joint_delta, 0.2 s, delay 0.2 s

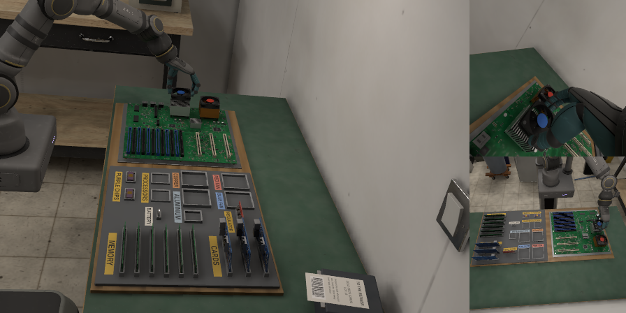R joints -18 27 19 92 -47 38 65, 529 253 100, 0 0 -100, 100 1 0, 53, tips 13 6 105, 20 72 105, 6 72 105. Torso joints 544. Base. Camera 410 -1322 798, 17 85 -49, 98 -12 13

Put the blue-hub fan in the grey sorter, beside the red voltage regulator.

R522492500510510487478485t501516499i499491499m500492499 B500500500
